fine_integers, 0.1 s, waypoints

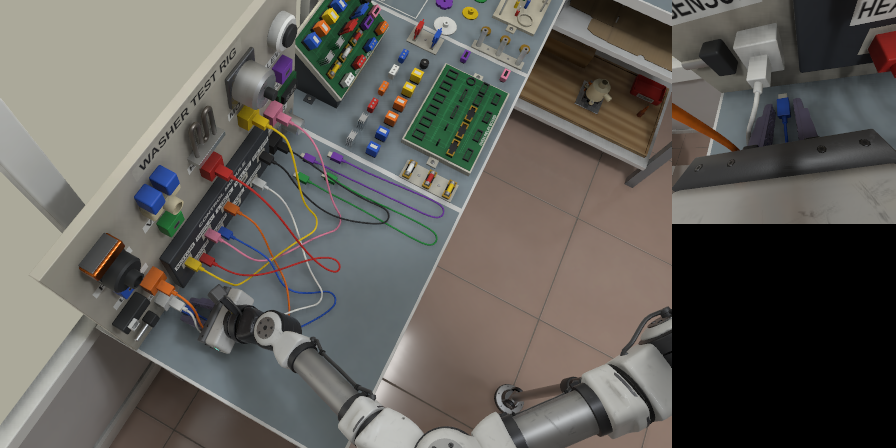R 858 406 16, 75 32 -58, 38 -92 -1, 27. Camera 544 465 1095, 21 -34 -92, -72 -69 9
85760,40598,1583,-25865,-5124,-13344,2689

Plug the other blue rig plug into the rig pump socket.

85825,40726,1583,-25869,-5133,-13359,2700
